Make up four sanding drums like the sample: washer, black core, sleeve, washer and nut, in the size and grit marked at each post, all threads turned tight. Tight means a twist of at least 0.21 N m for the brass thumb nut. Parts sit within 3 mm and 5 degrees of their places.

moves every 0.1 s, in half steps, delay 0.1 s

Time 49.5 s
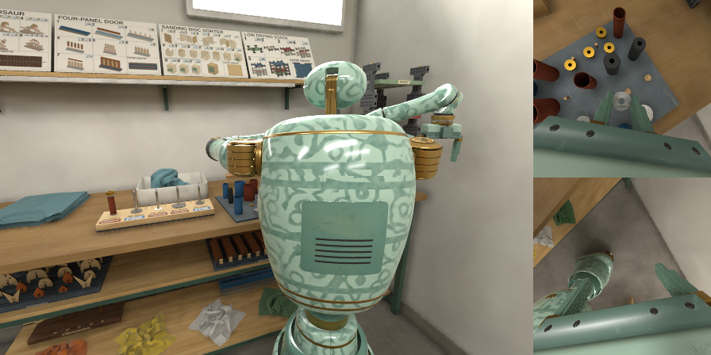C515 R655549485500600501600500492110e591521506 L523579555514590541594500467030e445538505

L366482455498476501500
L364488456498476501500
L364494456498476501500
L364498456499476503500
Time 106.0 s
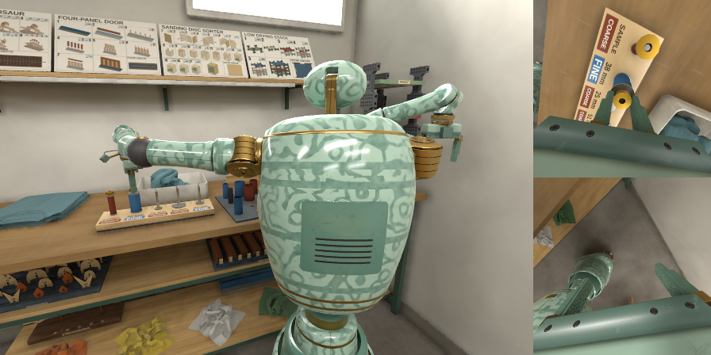C515 R654549485500600501600500492110e591521506 L366582507500600500468500595029e409533449

L498498501500614500500
L498498501500616500500
L498498501500616500500
L498498501500614500500
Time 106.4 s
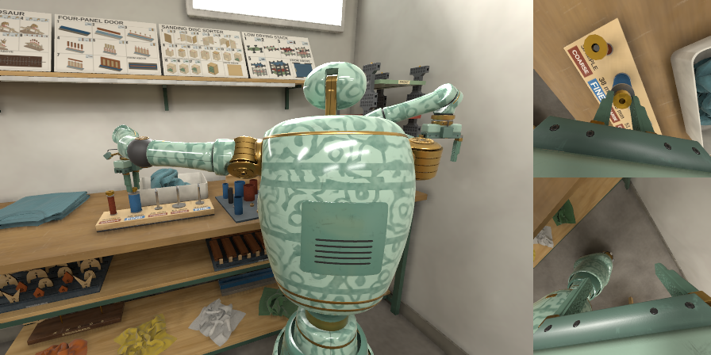C515 R654548485500600501600500492110e591521506 L366582507501600500548500588029e409533449

L498498501501614502500
Re499500498 L498498501501614502500e499504498
L498498501500614500500
L501498502500614500500
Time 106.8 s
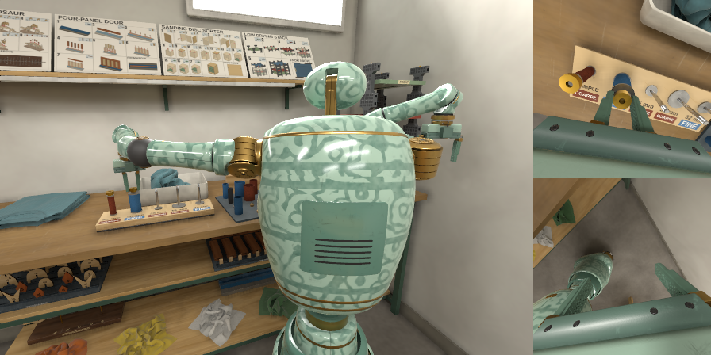C515 R654548485500600501600500492110e591521506 L366582507501600500597499524029e409533449

L501498502500614500500
L501498502500614500500
L501498502500614500500
L501498502500616500500
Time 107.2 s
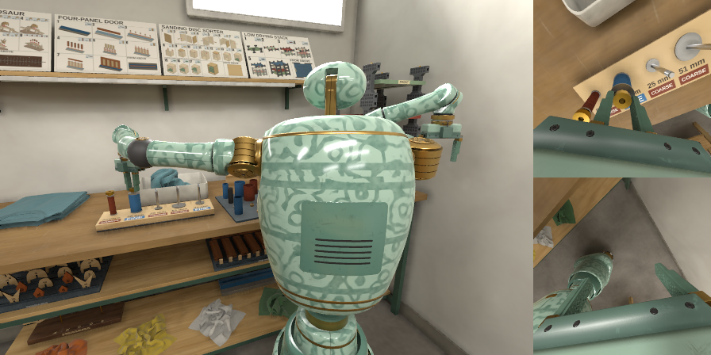C515 R654548485501600501600500492110e591521506 L365582507500600500584499445029e409533449

L501498502500616500500
L501498502500614500500
L500498500500614500500
L500498500499608498500
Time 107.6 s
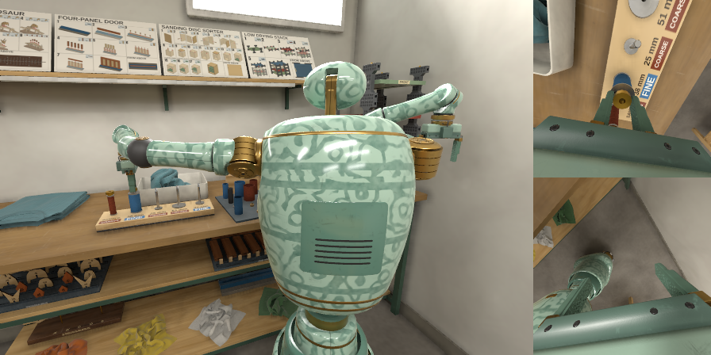C515 R654548485500600501600500492110e591521506 L365582507500600500517500401029e409533449

L500498500500570500500
L500498500500526500500
hold
hold
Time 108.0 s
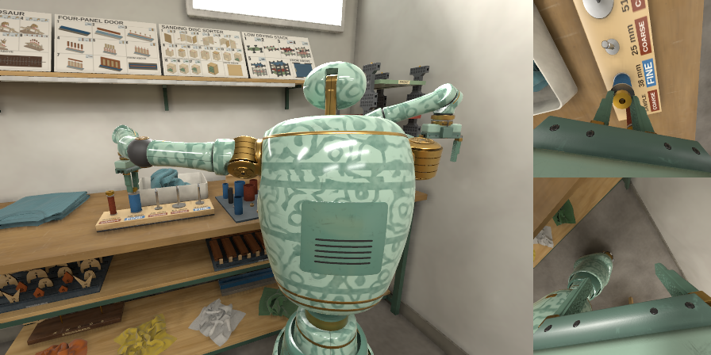C515 R654548485500600501600500492110e591521506 L365582507501600500485500401029e409533449

L500498500500500500500
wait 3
L500498500500498500510
L500498500500498500508
hold
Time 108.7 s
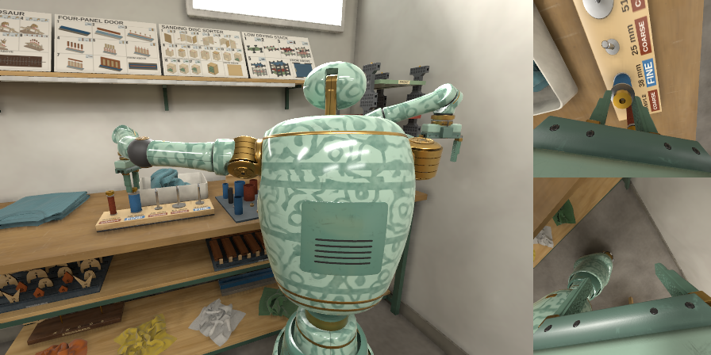C515 R654548485500600501600500492110e591521506 L365582507501600500486500401039e409533449

L501500497500500500500
L501500497500498500500
L501498497500462500500
L502496499500418500500
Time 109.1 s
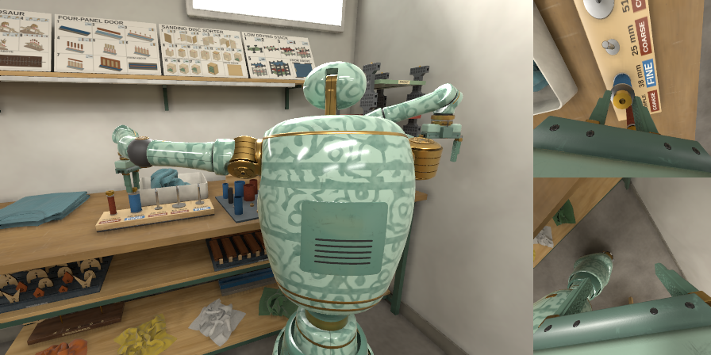C515 R654548485500600501600500492110e591521506 L365582507501600500495500400037e409533449

L501496502500392500500
L501498502501388502500
L500498500503386501500
L499498498502386499500
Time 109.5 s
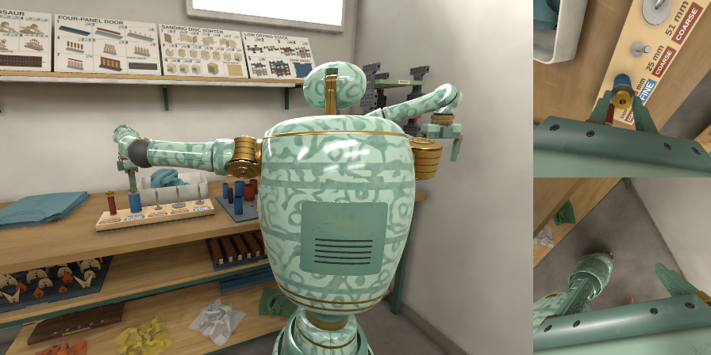C515 R654549485500600501600500492110e591521506 L366582507500600500568500427037e409532449

L499498498502386499500
L500500500500386500500
L500500500500386500500
L502500499500386500500
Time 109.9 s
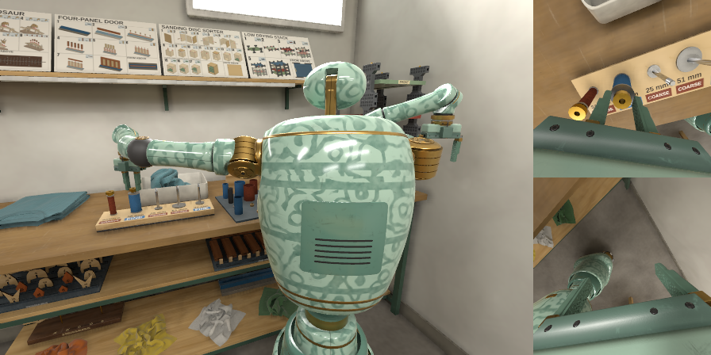C515 R654549485500600501600500492110e591521506 L366582507501600500600499500037e409533449

L501498497501386502500
L499498498501386502500
L499498498502386499500
L500500500502388499500
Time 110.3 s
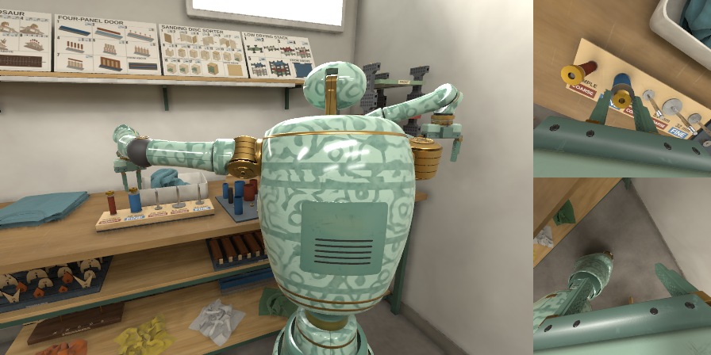C515 R654548485500600501600500492110e591521506 L366582507500600500568500574037e409532448

L500498500500388500500
L500498500500386500500
L499500498500386500500
L501500497500386500500
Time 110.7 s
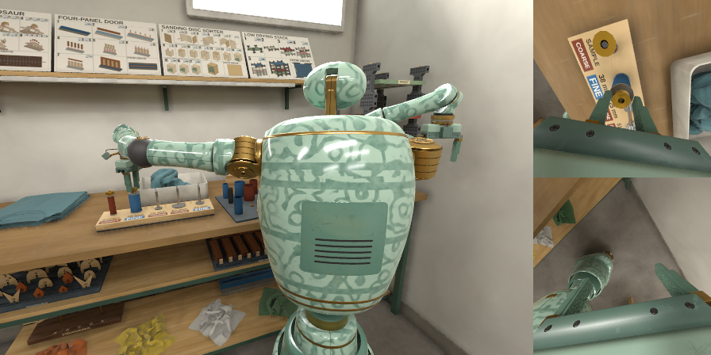C515 R654549485500600501600500492110e591521506 L365582507500600500492500600037e409533449

L502500499500386500500
L502498499501386502500
L499498498501388502500
L499498498502388499500
